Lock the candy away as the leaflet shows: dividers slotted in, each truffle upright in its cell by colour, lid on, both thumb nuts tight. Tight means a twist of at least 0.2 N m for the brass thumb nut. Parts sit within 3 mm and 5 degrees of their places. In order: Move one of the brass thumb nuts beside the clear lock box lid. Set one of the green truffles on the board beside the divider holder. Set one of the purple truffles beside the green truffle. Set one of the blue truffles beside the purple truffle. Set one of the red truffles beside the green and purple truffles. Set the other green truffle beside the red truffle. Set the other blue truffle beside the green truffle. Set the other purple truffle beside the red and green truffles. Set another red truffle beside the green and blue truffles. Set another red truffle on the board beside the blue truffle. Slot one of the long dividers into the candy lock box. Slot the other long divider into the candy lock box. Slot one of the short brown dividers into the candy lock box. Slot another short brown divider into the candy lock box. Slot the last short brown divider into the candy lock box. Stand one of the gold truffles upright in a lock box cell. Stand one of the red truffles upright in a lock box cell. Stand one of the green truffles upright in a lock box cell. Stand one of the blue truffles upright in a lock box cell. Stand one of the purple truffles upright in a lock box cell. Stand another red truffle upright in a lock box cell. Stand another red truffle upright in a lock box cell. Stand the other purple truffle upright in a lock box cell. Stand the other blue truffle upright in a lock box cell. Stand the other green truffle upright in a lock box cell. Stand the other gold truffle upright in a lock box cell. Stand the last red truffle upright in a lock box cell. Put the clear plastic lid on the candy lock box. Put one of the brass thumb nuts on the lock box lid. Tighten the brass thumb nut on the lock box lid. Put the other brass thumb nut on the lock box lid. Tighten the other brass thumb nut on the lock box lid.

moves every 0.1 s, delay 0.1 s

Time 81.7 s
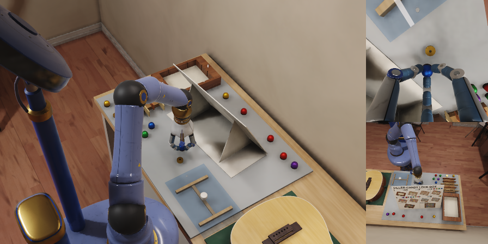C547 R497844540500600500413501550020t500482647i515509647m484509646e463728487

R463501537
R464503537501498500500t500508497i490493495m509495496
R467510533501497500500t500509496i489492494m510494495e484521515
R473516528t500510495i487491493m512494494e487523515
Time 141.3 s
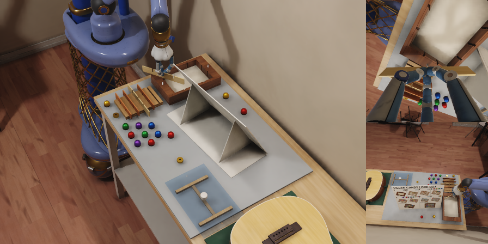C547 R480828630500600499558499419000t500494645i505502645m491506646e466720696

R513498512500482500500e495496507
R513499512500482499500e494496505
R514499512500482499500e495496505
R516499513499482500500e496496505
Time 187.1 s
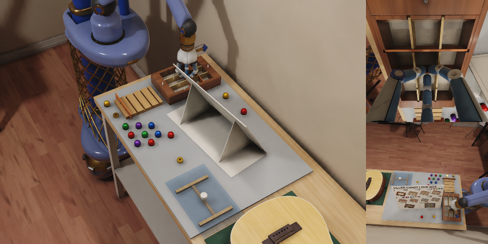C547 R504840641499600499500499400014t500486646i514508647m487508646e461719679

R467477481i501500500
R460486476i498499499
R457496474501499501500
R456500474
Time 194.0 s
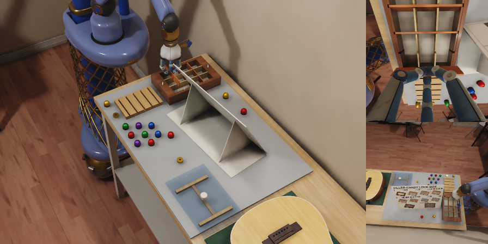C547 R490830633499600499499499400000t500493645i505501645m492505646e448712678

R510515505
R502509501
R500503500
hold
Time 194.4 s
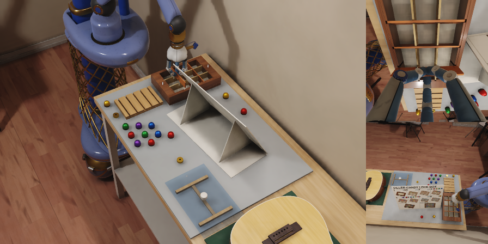C547 R495835636499600499499499400000t500493645i505501645m492505646e454715678

hold
hold
R500501500
R500503500499502500500
R500505500
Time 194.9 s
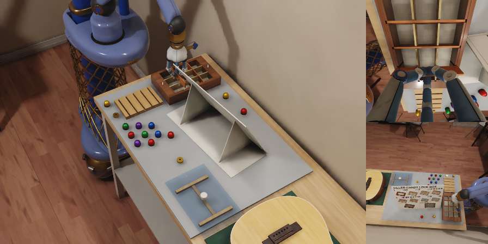C547 R495836636499600498498498400000t500493645i505501645m492505646e454715678

R500505500
R499505500
R499505500
R500505500
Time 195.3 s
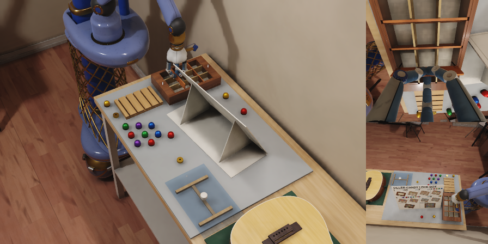C547 R494838636499600498497498400000t500493645i505501645m492505646e456716677

R500505500
R500505500
R500504500
R500505500
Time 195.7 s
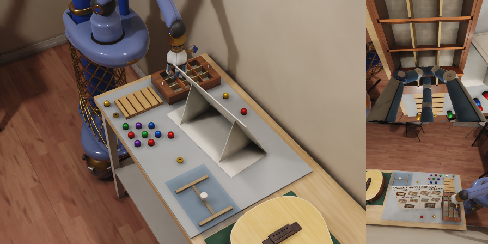C547 R494840636499600498497498400000t500493645i505501645m492505646e457717677

R500505500
R500505500
R500505500
R500505500
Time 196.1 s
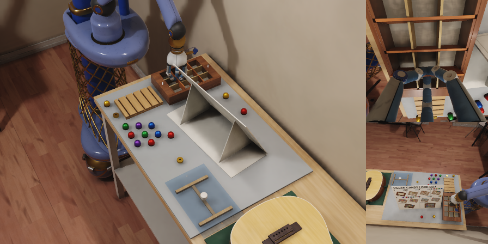C547 R494843636499600498497498400000t500493645i505501645m492505646e458718676

R500505500
R500505500
R500505500
R500504500
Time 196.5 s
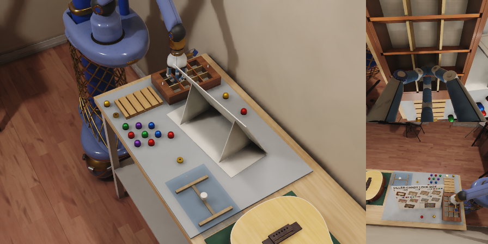C547 R494845636499600498497498400000t500493645i505501645m492505646e460719675

hold
R500500500
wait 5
Rt500516490i479489483m524486482
Rt500505498i493497496m508495496
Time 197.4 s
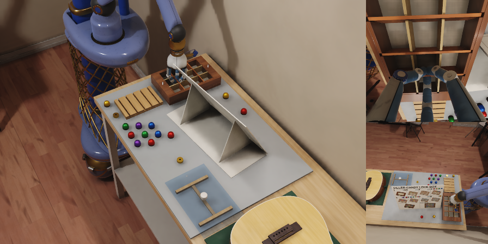C547 R494846636499600498497498400000t500493645i505501645m492505646e460719675

Rt500499500i501500500m499500500
Rt500499500i501501500m499501500
Rt500498499i501501499m499501499
Rt500498499i502501499m499501499
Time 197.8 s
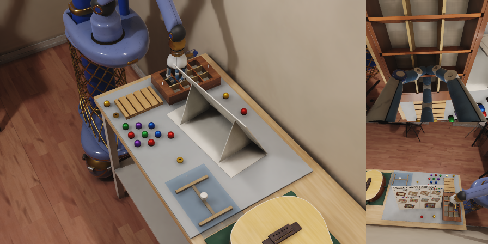C547 R494845636499600498497498400004t500490645i507502646m489507647e460719675

Rt500499500
Rm499500500
Rt500501500i503502501
hold
hold
Ri503503502
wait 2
R503486499t500497500i506505502m498501500
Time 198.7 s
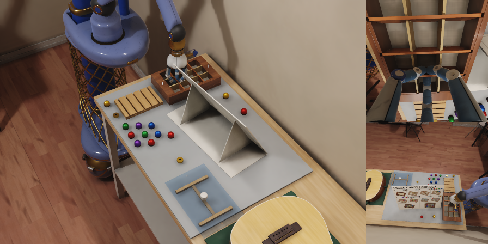C547 R494845636499600498497498400006t500489645i508503645m488507647e460719675

R508474497500502501500t500490501i515510502m493504500
R514475496500508501500t500484502i515510501m488507500
R521483493500513500500t500484501i513508500m488507500
R529491491501517500500
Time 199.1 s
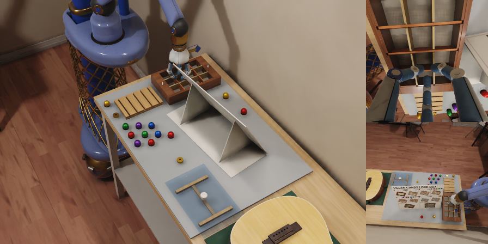C547 R498837635499600498492497400024t500481646i519510647m483510647e458717678

R533496490501518500500
R535501489500519499500t500498500i501501500
R536503489500519499500m499500500
R536503489500518499500
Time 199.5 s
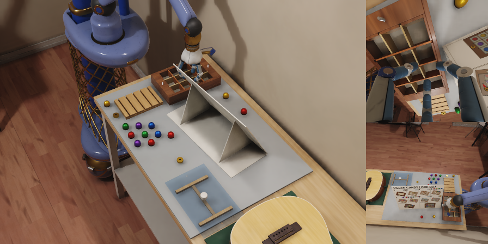C547 R514835630498600499461499408044t500471646i526515647m475515647e469726677

R535504489500518499500
R535504488499518499500
R537504488499518499500
R540506487500518499500
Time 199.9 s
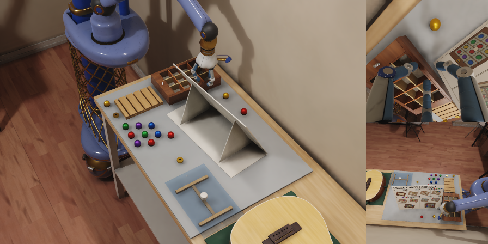C547 R528837625498600500440499420044t500470646i526515647m474515647e476735675

R541508486500519499500
R533509489500518498500
R524510493499516498500
R514510495499510499500
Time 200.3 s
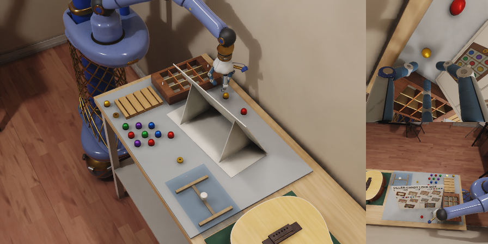C547 R546840620499600500419499442044t500470646i526515647m474515647e486755668

R507511497500504499500
R502507498500502499500
hold
hold
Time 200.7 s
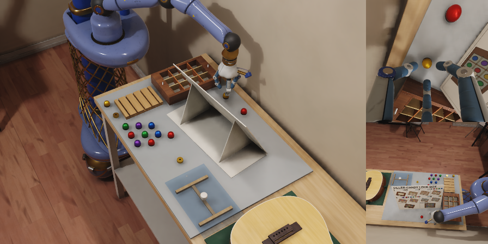C547 R549844619499600500414499448044t500470646i526515647m474515647e487759667

hold
hold
R500509501t500504500i496498500m505497500
R501519501500499499500
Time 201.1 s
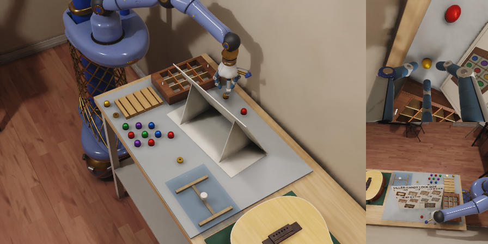C547 R549846619499600500414499448043t500471646i525515647m475515647e487759667

R501519500t500504500i496498500
R500513500t500504500i496497500m505497500
R499508500t500504500i496497500m505497500
Rt500504500i496497500
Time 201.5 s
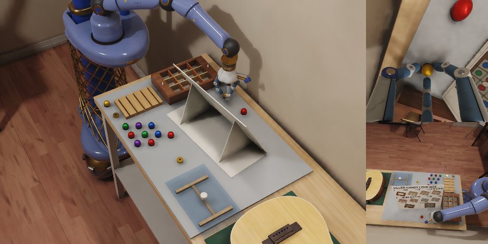C547 R549852619500600500415500447030t500476646i521512647m481511647e488762667

Rt500504500i495498500m505497500
Rt500504500i495498500m505497500
Rt500504501i495498500m505497500
Rt500499500i499499499m502499499
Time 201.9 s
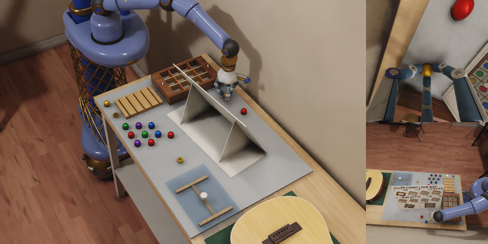C547 R549852619500600500415500447023t500480646i517510647m484509647e488762667

Rt500503498i494497497m506497496
Rt500507496i490494494m511494493
Rt500510495i487493493m513493492
Rt500509496m512493494
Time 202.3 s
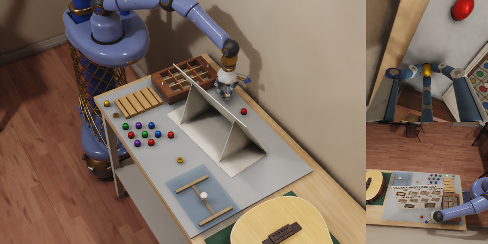C547 R549852619500600500415500447021t500480646i517509646m485508646e488762667

R500497500t500508497i489495495m510494495
R500488500t500506498i491496496m508495496
R497478502t500504499i492496497m507496497
R485473508i493497498m506497498
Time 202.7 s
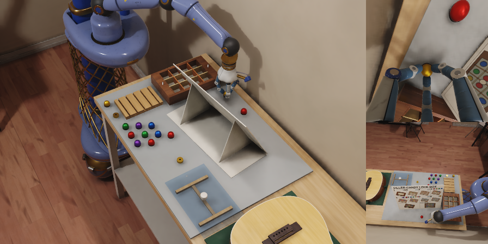C547 R549849619500600500415500447020t500481646i516509646m485508646e487761667

R471473513t500504499i494497498
R463477516t500503499i495498498m505498498
R461480517
R460483518
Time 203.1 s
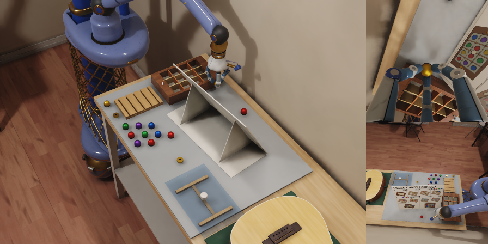C547 R536838625501600500415501448021t500480646i516509647m485508647e482743674

R460486518
R463495517m504498498
R469504514i496498498
R481510508
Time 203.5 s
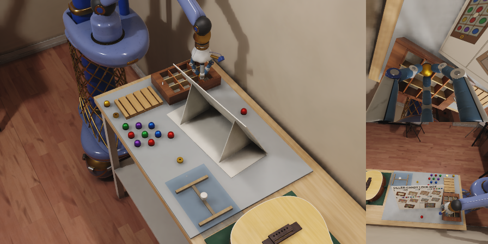C547 R520834633501600499415501447021t500480646i516509647m485508647e471728681

R493512502
R498508500
hold
hold
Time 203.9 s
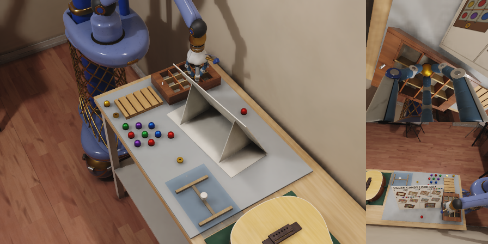C547 R516838634500600500415500447021t500480646i517509647m485508647e470726682

hold
hold
R500504500
R500509501
R500509501
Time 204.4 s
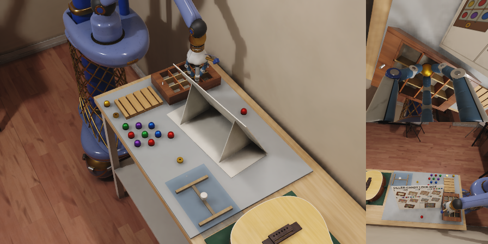C547 R516838634500600500415500447021t500480646i517509647m485508647e471727681

R500506501
hold
hold
hold
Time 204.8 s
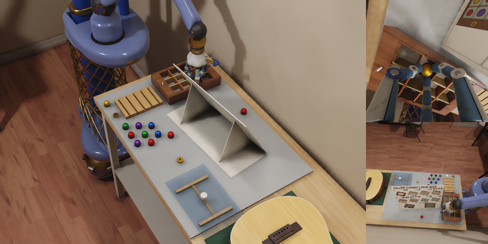C547 R516841634500600500415500447021t500480646i517509647m485508647e472728681

Rt500501499i498499499m502499499
Rt500499500i499500500m501500500
Ri501500500m499500500
Rt500498500i502501500m498501500
Rt500498500i502501500m498501500
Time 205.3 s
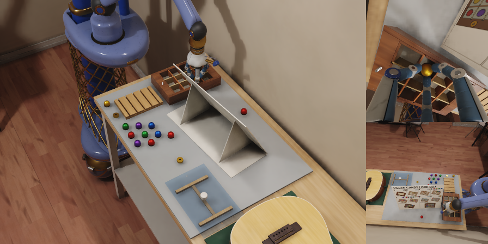C547 R516841634500600500415500448024t500479646i518510647m484509647e472728681

Rt500497500i503502500m497502500
Rt500498500m496503500
hold
hold
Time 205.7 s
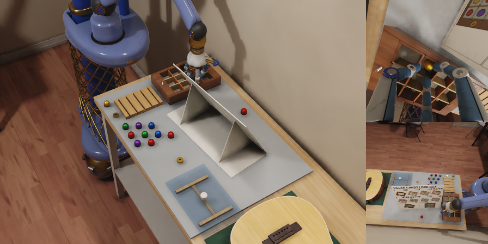C547 R516841634500600500415500448031t500476646i520512647m480511647e472728681

hold
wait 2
R500497500
R500491500e498497504
R500488500e497496505
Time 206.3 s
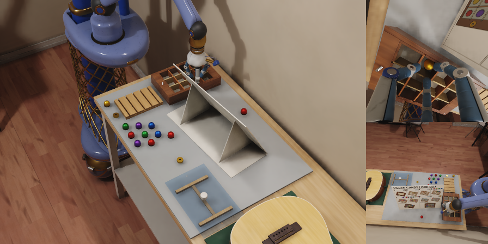C547 R516840634500600500415500448032t500476646i521512647m479512647e472728681

R500489500e497496503
R500493500e498497502
R500497500
hold
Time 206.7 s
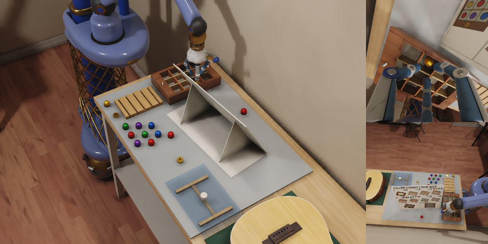C547 R516836634500600500415500447032t500476646i521512647m479512647e470726683

hold
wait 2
R499504499500503500500t500505500i495497500m505497500
R499508498500507500500
R500510497501509500500i495497500m505497500
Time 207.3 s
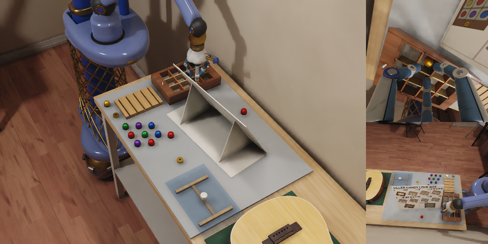C547 R516838634500600500412500452025t500480646i518510647m482510647e471727683

R499511497501509500500t500505500i494497499m505497499
R499509498500508500500t500505500i495497499m505497499
R499506499500505500500i495497500m505497500
R500503500500503500500t500505500i496498500m504498500
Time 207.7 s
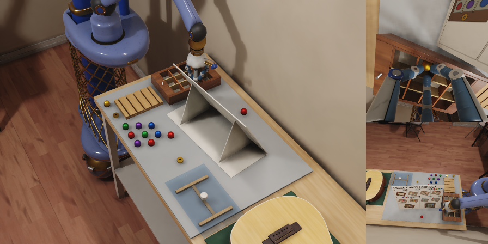C547 R516842633500600501407500462013t500485646i512507646m487507646e473729682

Rt500505500i496498500m504498500
R500500500t500501500i498499499m502499499
Rt500504498i493496497m507496497
Rt500501499i498499499m501499499
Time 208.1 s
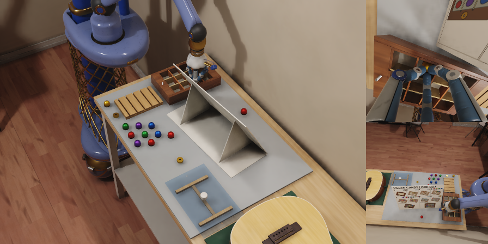C547 R516842633500600501407500463006t500488646i509505646m490505646e474730682

Rt500505498i495497497m505497497
Rt500507497i492496495m508496495
Rt500508496i490495494m510495494
Rt500504498i494497497m506497497
Rt500500501i499500500m501500500
R500500500
R500502500m501500500
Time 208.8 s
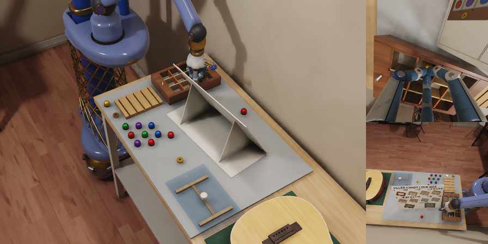C547 R516842633500600501407500463000t500491646i506504645m493504645e474730682

R500505500t500499501i502501502m498501502
R500504500i502501501
R500502500m499501501
hold
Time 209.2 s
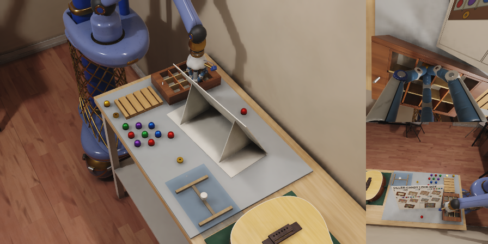C547 R516844633500600500407500463003t500490647i508505646m491505647e474730681

hold
hold
Ri500500501
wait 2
R501500500
R501500501
R501500502
